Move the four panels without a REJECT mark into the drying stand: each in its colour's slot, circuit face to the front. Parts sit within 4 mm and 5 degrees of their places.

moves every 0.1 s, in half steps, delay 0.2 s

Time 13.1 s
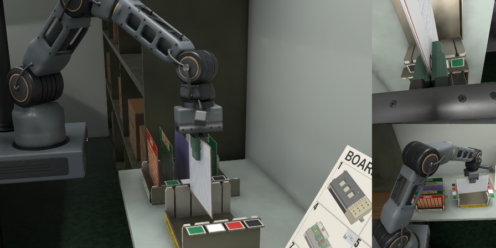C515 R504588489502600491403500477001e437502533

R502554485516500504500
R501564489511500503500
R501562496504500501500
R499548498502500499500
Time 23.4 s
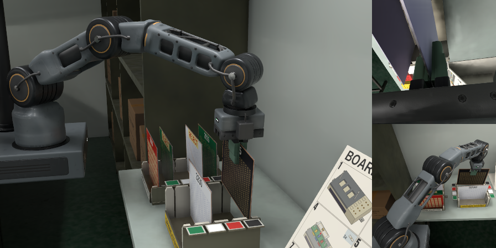C515 R524589489498600509597500524001e453525526

R497562511487500497500
R500560506
R501548502
R500534500500500500522
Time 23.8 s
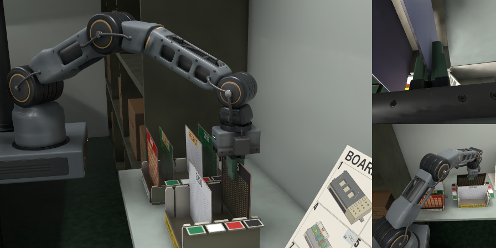C515 R524601491500600500597500524001e453523528

R498516501
hold
hold
hold
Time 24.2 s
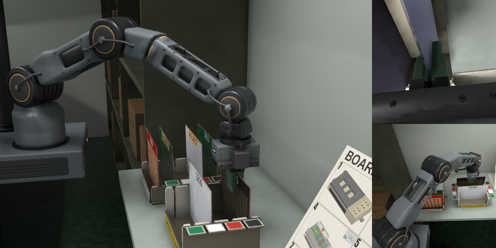C515 R524607491500600500597500524001e455526528

hold
hold
hold
hold
hold
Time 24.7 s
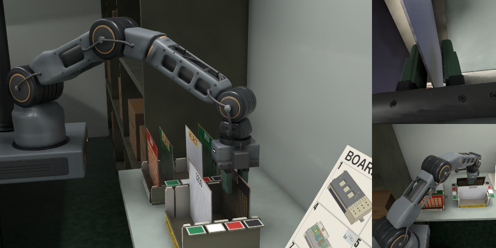C515 R524607491500600500597500524023e454526528

R502476499
R502446501
R500418506
R496406518
R494414545
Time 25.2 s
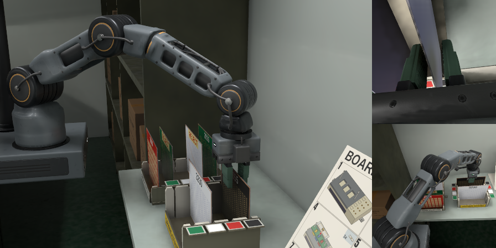C515 R524602491500600500597500524023e454523528

R489434575
R485462597
R483482606500500500500
R482494609
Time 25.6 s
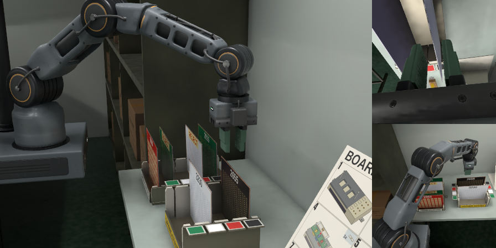C515 R522584501500600500597500524023e448512535

R482496609
R482496609
R483496608
R484496610
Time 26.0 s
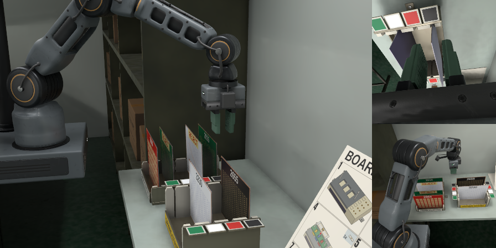C515 R518581524500600500597500524023e442501546

R483496608
R482496604
R484496595
R491496573500500500500
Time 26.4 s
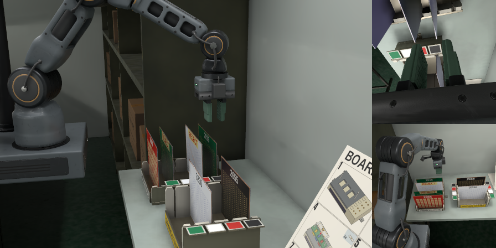C515 R514581548500600500597500524023e438496556

R494498547
R497500521
R498500507
hold
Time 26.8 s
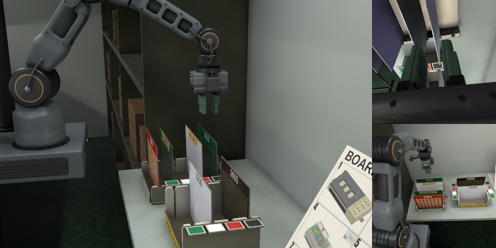C515 R511580565500600499597500524023e435494562

hold
R502522499
R502550499
R500576500
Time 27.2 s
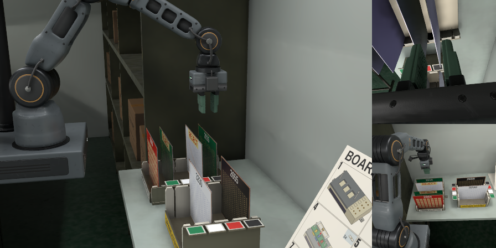C515 R511580565500600500597500524023e435494563

R500588500
R500588500
R499578498500500500477
R498552499
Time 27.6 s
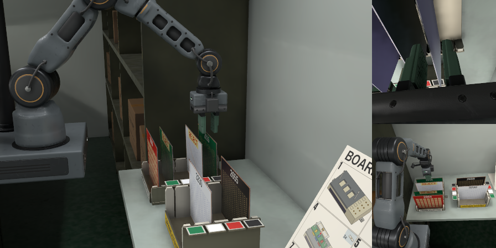C515 R511597565500600500597500524023e441498563

R498526501
hold
R500502500
hold
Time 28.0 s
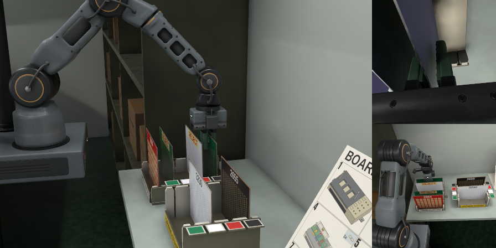C515 R511607565500600500597500524005e447503563

hold
R500476500
R502446499
R500416500
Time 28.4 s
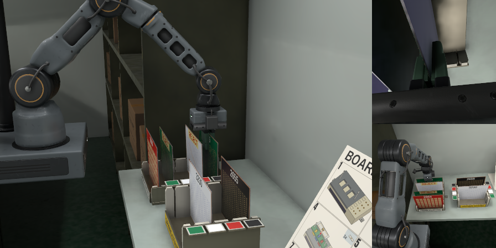C515 R511607565500600500597500523001e447503563

R500398500
R501390498
R500392492
R496402470
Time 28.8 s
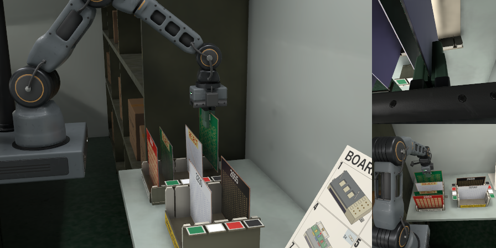C515 R511588565500600500597500524001e439497563

R489416445
R483440420
R478466402
R478486394
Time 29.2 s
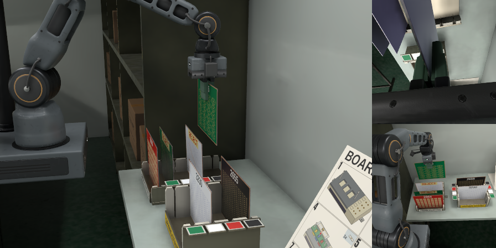C515 R510568557500600500597500524001e431491560

R477498392
R475502393
R475502393
R477502392
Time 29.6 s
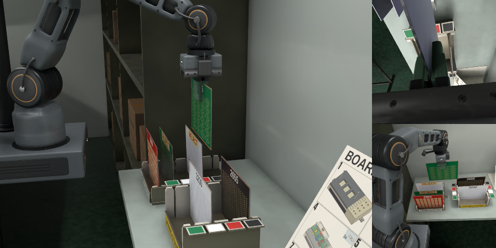C515 R505565534500600500597500524001e427490554

R477502392
R477500392
R476500395
R477502399
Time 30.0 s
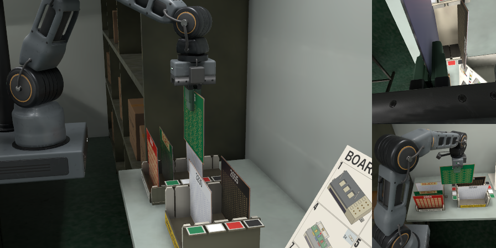C515 R500565510500600500597500524001e427491546

R479502406
R485500427
R489500453
R496500478
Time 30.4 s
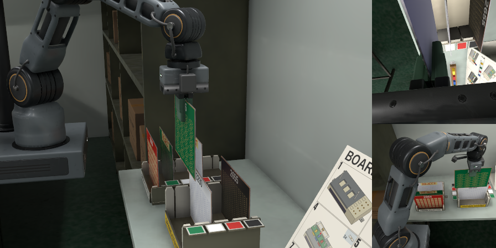C515 R495566489500600500597500524001e428494537

hold
R500500500
hold
R500504500
R500526500502500501500
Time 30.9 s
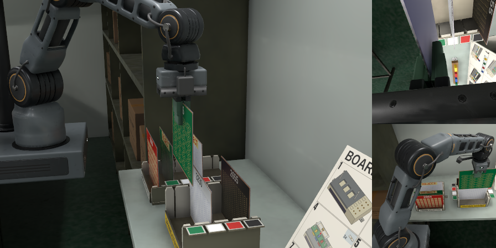C515 R494566484500600500597500524001e429496533

R500552500507498502500
R501568496511500501500
R502568493511500501500
R501558496506500500500
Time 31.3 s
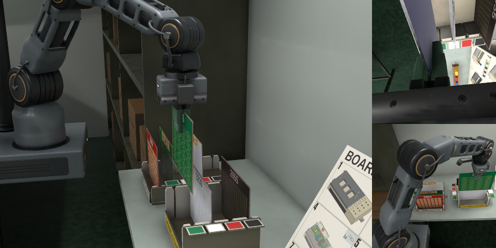C515 R494572484499600502597501524001e430498532

R501544498502500501500
R500532494
R503524489
R502520491
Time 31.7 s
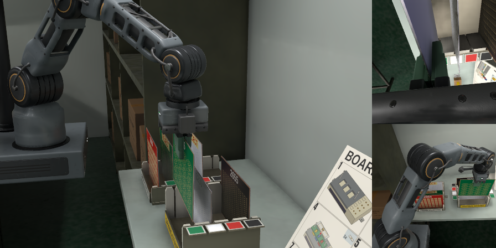C515 R495584483498600507597500524001e434503528

R499524498498500499500
R498540507489500497500
R497554513482500496500
R497560511487500497500
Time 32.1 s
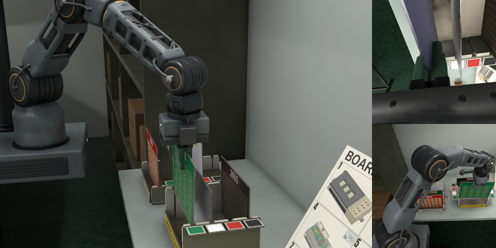C515 R495590482498600508597500524001e436505526

R497560505
R501548502498500499500
R501534502498500501522
R500516500500498500500
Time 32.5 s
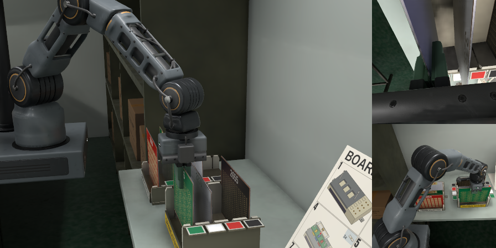C515 R495603484500600500597500524001e438506526

R500504500
R500502500500500500500
hold
hold
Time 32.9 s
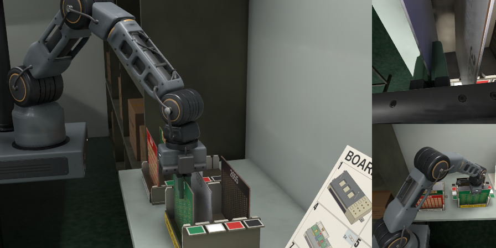C515 R495607484500600499597500524001e439508525

hold
hold
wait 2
R500474500
R500446500
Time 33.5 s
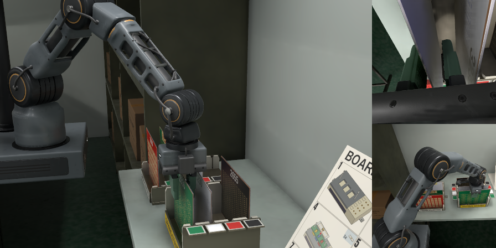C515 R495607484500600499597500524023e440508525

R498418507
R494406518
R487416545
R478436574
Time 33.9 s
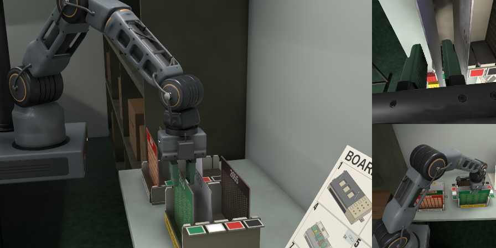C515 R494597485500600499597500524023e436504528

R471462593
R467482602
R468494606
R469496608
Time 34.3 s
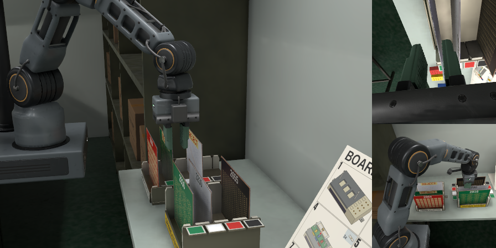C515 R490582499500600499597500524023e427493539

R469498608
R466498606
R468498606
R468496606
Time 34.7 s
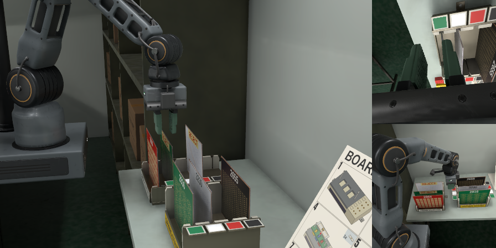C515 R483581522500600499597500524023e417486550

R470498603
R472498595
R478498572
R486500547
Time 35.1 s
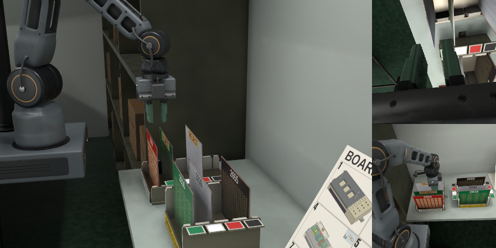C515 R476580545500600499597500524023e408483558

R494500524
hold
R500500500502500499500
hold
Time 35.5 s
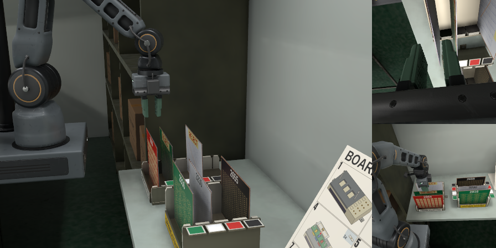C515 R472580556500600499597500524023e403482561

hold
R501524502
R501550502
R502576499
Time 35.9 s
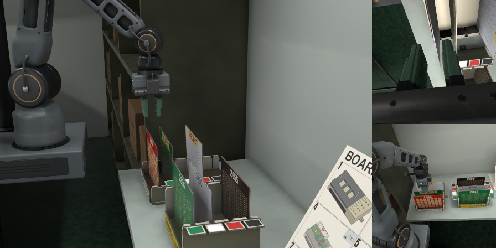C515 R472580556500600500597500524023e403482561

R502588499
R500588500
R500576500500500500477
R498552501
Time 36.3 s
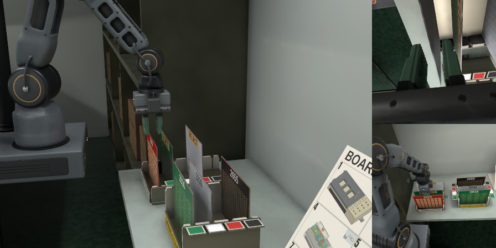C515 R473595556500600500597500524023e415484560

R498528501
hold
hold
hold
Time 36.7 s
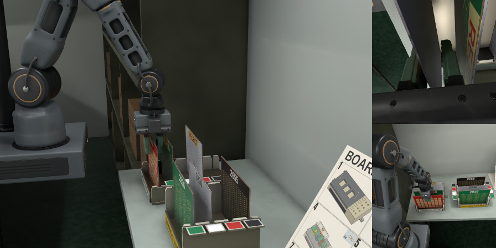C515 R473607556500600500597500524017e425488559

R499500498
hold
hold
R500476500
R500448500
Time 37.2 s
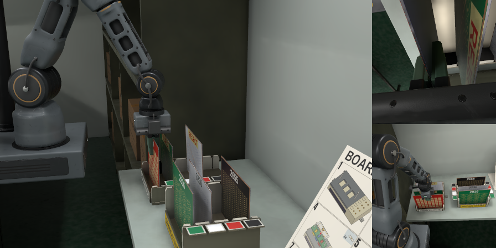C515 R472608556500600500597500524001e425488559

R500420500
R502404499
R502394499
R505394495
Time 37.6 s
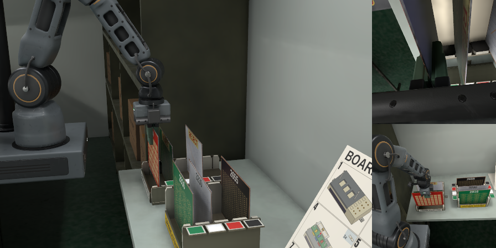C515 R472597556500600500597500524001e416485560

R515402477
R526412460
R539436438
R549462421
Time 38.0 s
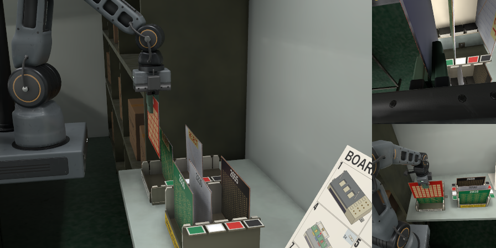C515 R474575554500600500597500524001e402482560

R555484411
R556496408
R556502406
R556504406
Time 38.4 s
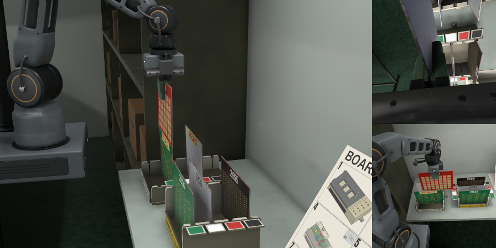C515 R484565538500600500597500524001e408483557

R556504408
R556504408
R558504408
R556504408
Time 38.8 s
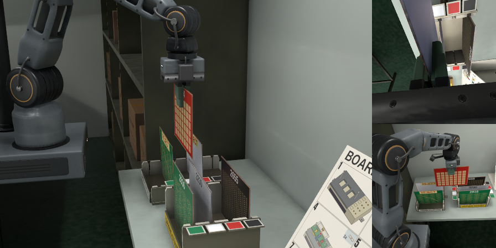C515 R496565518500600500597500524001e422488549

R553504413
R549502421
R539502438
R526502460
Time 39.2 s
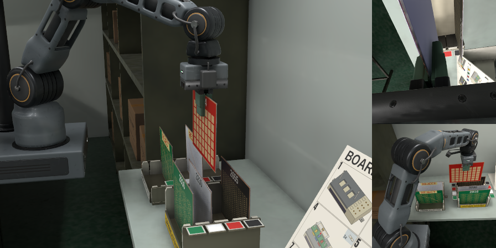C515 R508565499500600500597500524001e435498538

R512502482
R503500495
hold
hold
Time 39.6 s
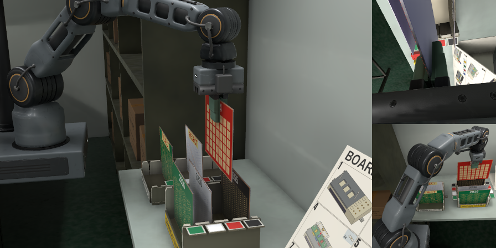C515 R514566489500600500597500524001e442506532

R502526499502500501500
R502554499507500502500
R503570495509500502500
R500568494511500501500
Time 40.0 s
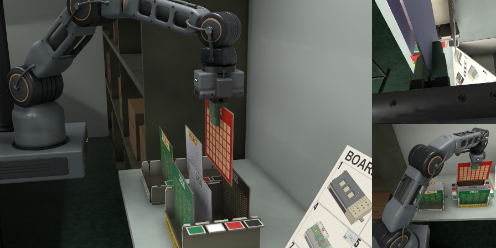C515 R514570489499600501597501524001e442507531

R501558496509500502500
R501546496
R500532494
R501524489
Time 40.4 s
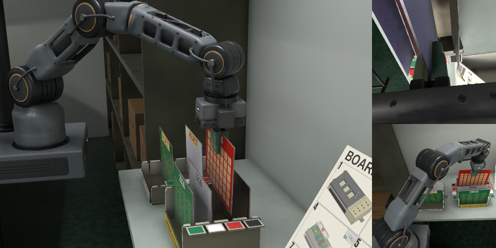C515 R514583488498600508597500524001e446513527

R502520493
R501524498496500499500
R498540507489500497500
R497554513482500494500
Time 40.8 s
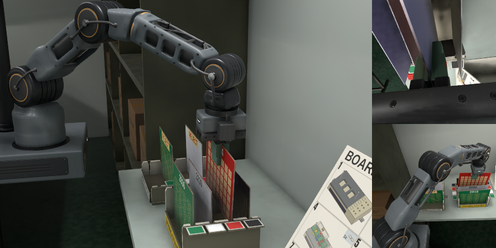C515 R515589487497600509597500524001e447516526

R499562511
R499560504494500500500
R500548500
R500532500500500500522
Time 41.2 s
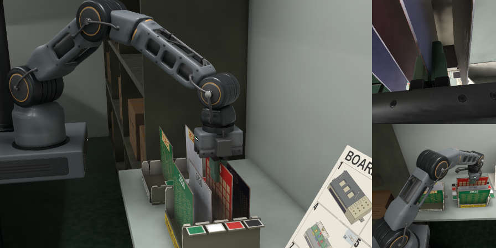C515 R514601489500600500597500524001e448515528

R500516500
hold
hold
hold
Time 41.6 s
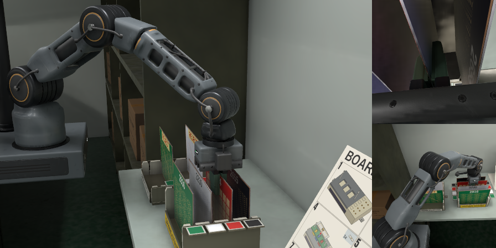C515 R514607489500600500597500524002e450519527

hold
hold
hold
R500480500
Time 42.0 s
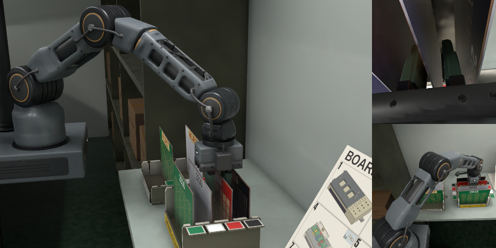C515 R514607489500600500597500524023e450519527

R500458500
R500434500
R498418501500500500540
R491410498500500500540
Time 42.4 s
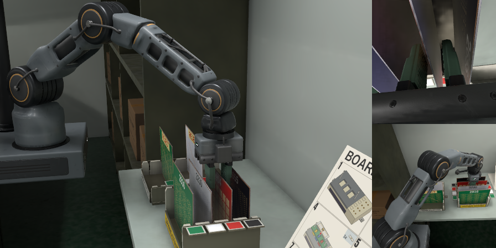C515 R514601489500600500597500524023e449517528

R478412494500500500540
R456426489500500500540
R434442487500500500540
R425460483501500502540
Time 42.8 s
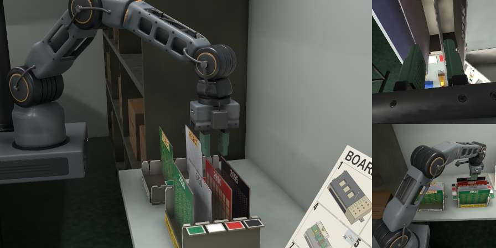C515 R511582488500600499597500524032e443509530

R429474484501500502540
R447486487500500500539
R465492493
R482496496
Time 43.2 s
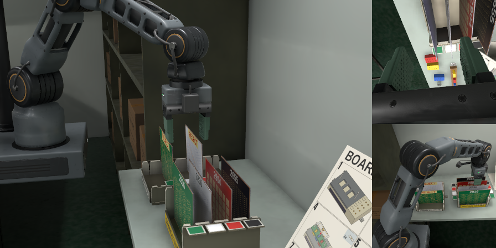C515 R495574484500600499597500524068e432499532

hold
hold
hold
hold
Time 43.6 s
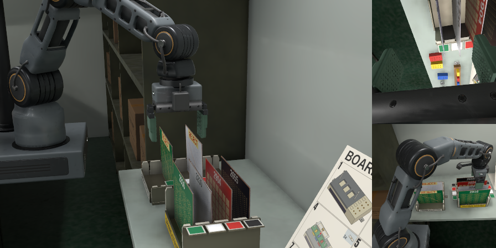C515 R492573484500600499597500524094e429496533

hold
hold
hold
hold
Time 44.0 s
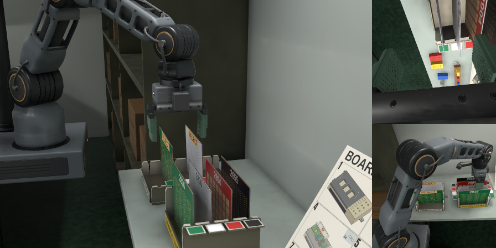C515 R492574484500600499597500524094e429496533

hold
hold
hold
hold
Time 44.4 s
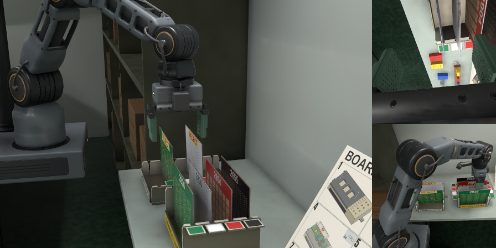C515 R492574484500600499597500524094e429496533

done
